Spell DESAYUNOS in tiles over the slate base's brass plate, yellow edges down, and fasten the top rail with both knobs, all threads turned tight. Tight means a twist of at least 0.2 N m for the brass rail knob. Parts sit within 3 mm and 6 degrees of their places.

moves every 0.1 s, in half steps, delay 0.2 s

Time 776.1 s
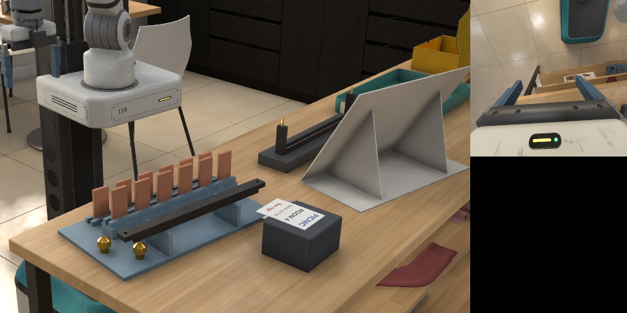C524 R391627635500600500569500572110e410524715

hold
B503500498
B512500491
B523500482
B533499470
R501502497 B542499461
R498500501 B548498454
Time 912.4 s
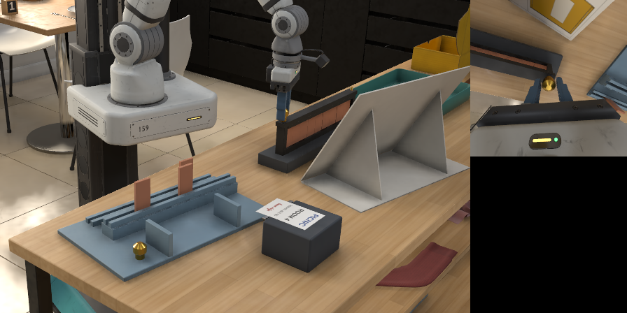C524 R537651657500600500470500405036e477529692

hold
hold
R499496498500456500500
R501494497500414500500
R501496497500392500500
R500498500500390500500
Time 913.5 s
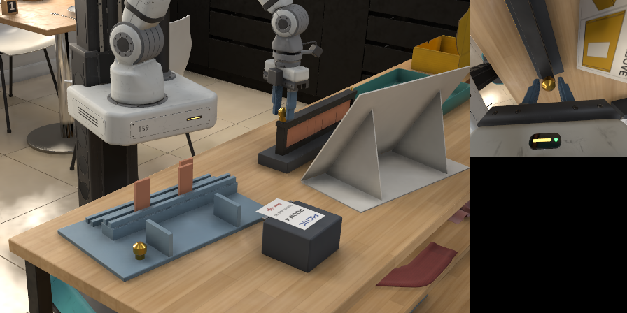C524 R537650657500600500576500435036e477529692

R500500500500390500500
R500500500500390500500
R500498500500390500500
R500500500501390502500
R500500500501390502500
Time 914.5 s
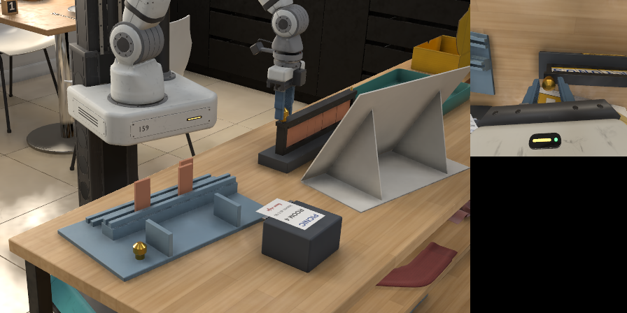C524 R537650657500600500533500595036e477529692

R500500500500390500500
R500500500500390500500
R498498501500390500500
R500500500501390502500
R500500500501390502500
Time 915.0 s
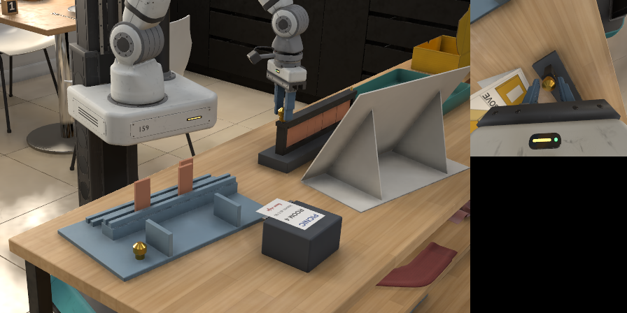C524 R537650657500600500440500580036e477529692

R500500500500390500500
R500498500502390499500
R500498500500390500500
R500500500500390500500
R500500500500390500500
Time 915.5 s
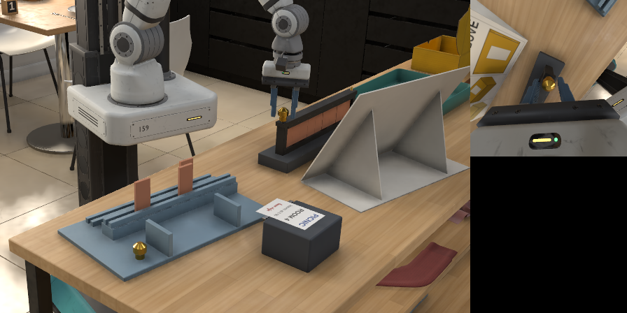C524 R537650657500600500400500495036e477529692

R498500501501398502464
R500500500500434500500
R500500500500474500500
hold
hold
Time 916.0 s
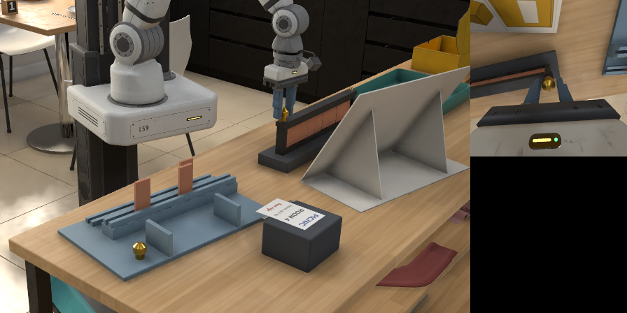C524 R537650657500600500432500426025e477529692

hold
R500500500500500500500
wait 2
R500500500500544500500
R500500500500586500500
R500500500500608500500
R500500500500610500500
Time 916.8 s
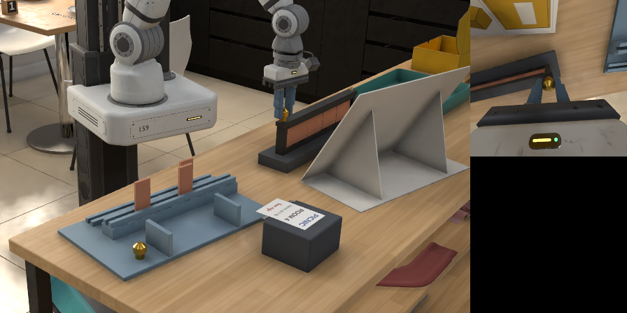C524 R537650657500600500414500449024e477529692

R500500500500610500500
R500498500499610498500
R500498500497610499500
R500498500498610501500
R500498500500610500500
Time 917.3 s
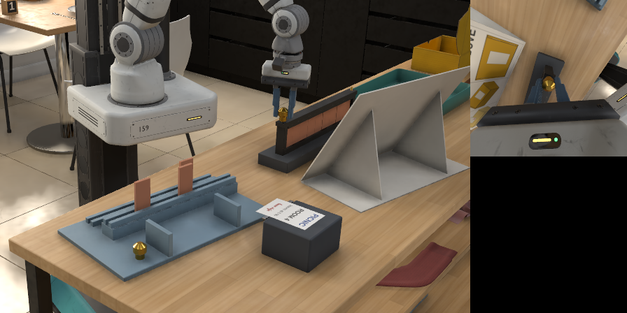C524 R537650657500600500406500533024e477529692

R500498500499610498500
R500498500499610498500
R500498500499610498500
R500498500497610499500
R500498500498610501500
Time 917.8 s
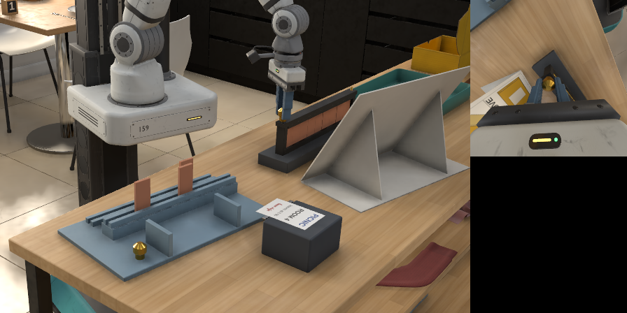C524 R537651657500600500483500599024e477529692

R500498500498610501500
R500498500500610500500
R500498500497610499500
R500498500497610499500
R500498500498610501500
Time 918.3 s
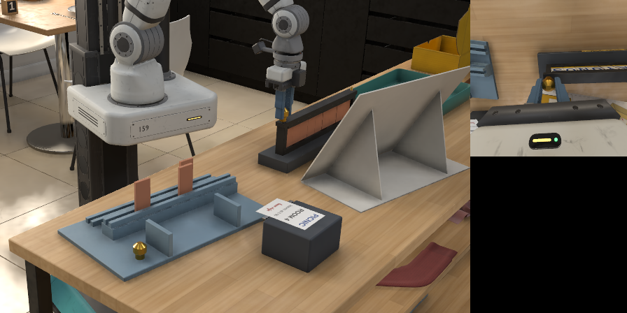C524 R537651657500600500572500569024e477529692

R500498500500610500500
R500498500500610500500
R500498500500610500500
R500498500497610499500
R500498500498610501500
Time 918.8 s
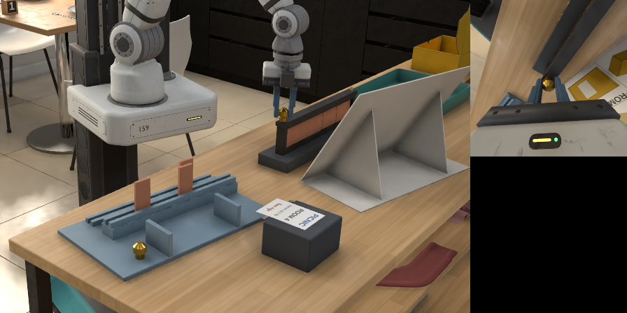C524 R537651657500600500598500479024e477529692

R500498500500610500500
R500498500499610498500
R500498500499610498500
R500498500499610498500
R500498500498610501500
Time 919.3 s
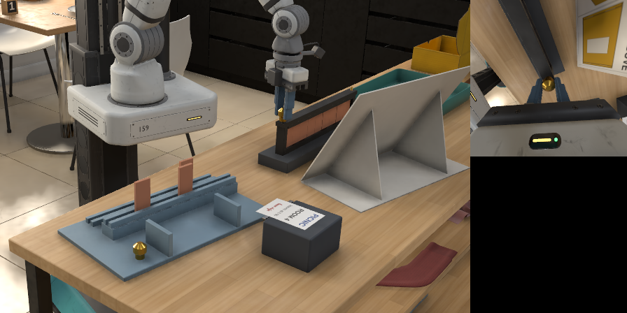C524 R537651657500600500538500407024e477529692

R500498500498604501500
R500498500497568499500
R500498500497528499512
hold
hold
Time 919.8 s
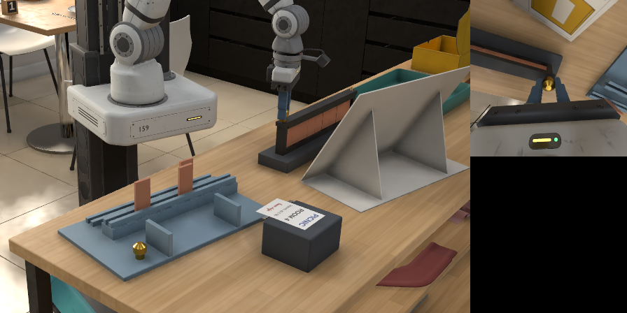C524 R537651657500600500470500405024e477529692

hold
hold
hold
R500500500500456500500
R500502500501412502500
R500502500503392501500
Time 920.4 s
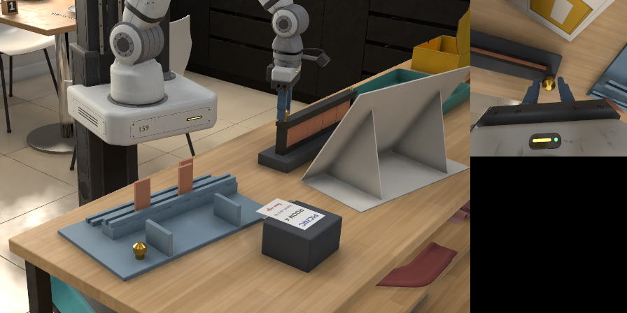C524 R537650657500600500472500404036e477529692

R500500500502390499500
R497498499500390500500
R498498501500390500500
R500500500501390502500
R500500500500390500500
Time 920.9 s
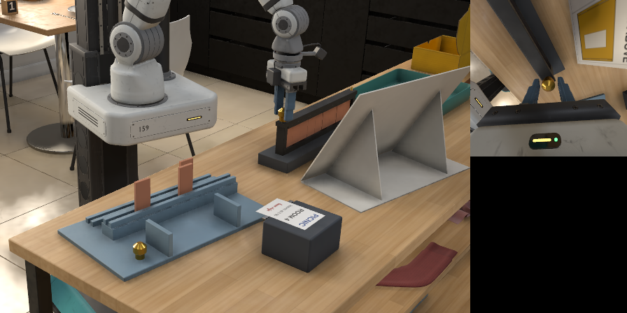C524 R537651657500600500562500421036e477529692

R500500500500390500500
R500500500500390500500
R500500500501390502500
R500500500501390502500
R500500500501390502500
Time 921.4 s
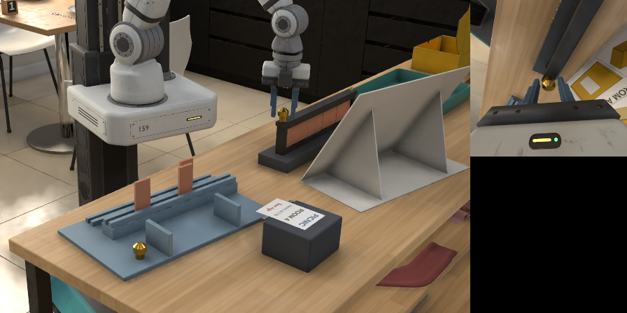C524 R537651657500600499600500507036e477529692

R500500500502390499500
R500500500502390499500
R500498500500390500500
R500498500500390500500
R500500500501390502500
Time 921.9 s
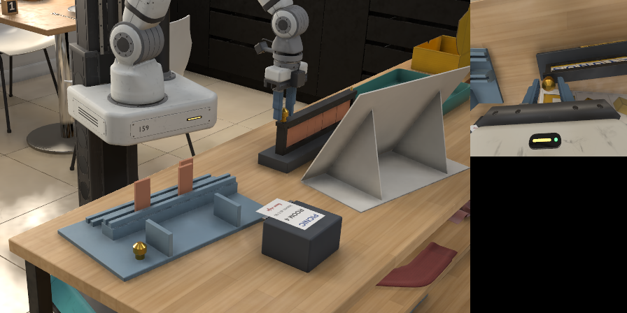C524 R537651657500600500550500587036e477529692

R498500501501390502500
R501500502500390500500
R500498500500390500500
R500500500500390500500
R500500500500390500500
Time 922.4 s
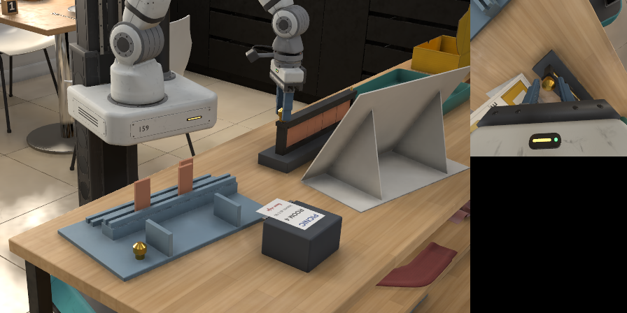C524 R537651657500600500456500590036e477529692

R500500500500390500500
R500500500500390500500
R500500500500390500500
R500500500500390500500
R498498501500390500500
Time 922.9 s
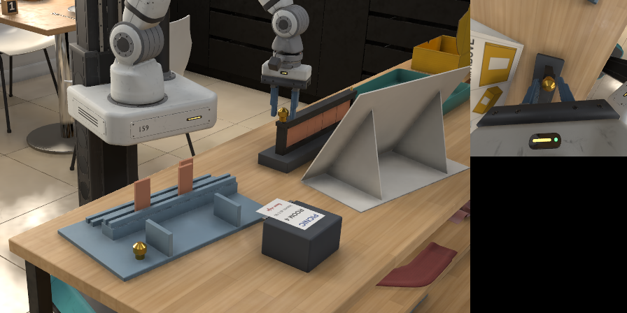C524 R537651657500600500401500514036e477529692

R498500501501390502500
R500500500501398502464
R502500499500434500500
R500498500500472500500
hold
